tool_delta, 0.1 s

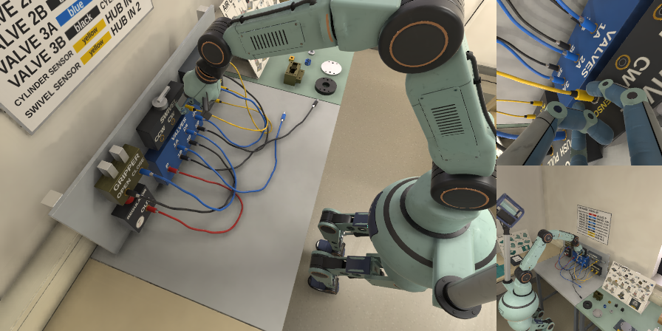R -152 583 538, -39 91 14, -86 -42 31, 29, tips 0 28 101, 17 10 146, -17 9 146. Base. Camera 787, 1 86 51, 100 -1 0

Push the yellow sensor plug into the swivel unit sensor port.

R500497499500500500499t500500501i500500500m500500500
